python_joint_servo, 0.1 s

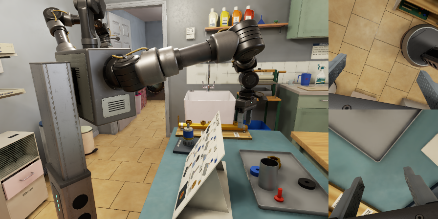R joints 113 46 -130 87 -68 17 41, 551 -443 167, 0 1 -100, -100 5 0, 62. L joints 4 136 15 115 -65 50 90, 378 435 461, 14 -14 -98, -72 -70 0, 110. Torso joints 808. Base. Camera -308 -820 490, 66 71 -27, 73 -69 -3
right.servo_j([1.976, 0.809, -2.272, 1.517, -1.181, 0.304, 0.724])
right.gripper.move(0.062)
left.servo_j([0.063, 2.370, 0.257, 2.002, -1.142, 0.869, 1.574])
left.gripper.move(0.110)
torso.move(0.808)
base.move(0.000, 0.000, 0.000)

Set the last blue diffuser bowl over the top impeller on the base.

right.servo_j([1.980, 0.956, -2.255, 1.564, -1.228, 0.244, 0.608])
left.servo_j([0.061, 2.370, 0.257, 2.001, -1.141, 0.868, 1.574])
